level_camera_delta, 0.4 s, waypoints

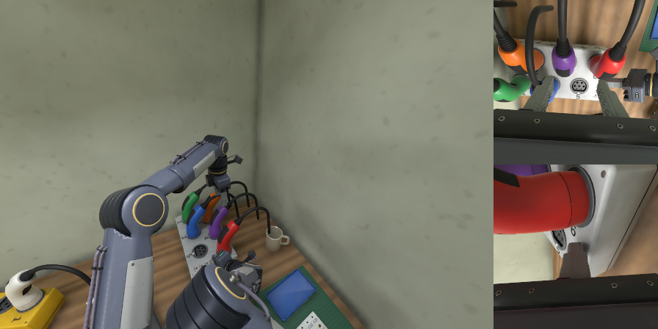R -130 686 415, -63 55 55, 41 84 -36, 0. L -102 477 549, 1 100 0, 48 0 -88, 61. Base. Camera 1610, 0 51 86, 100 0 0

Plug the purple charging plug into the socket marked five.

R504517498497500496500 L487529522500500500500 B500500500
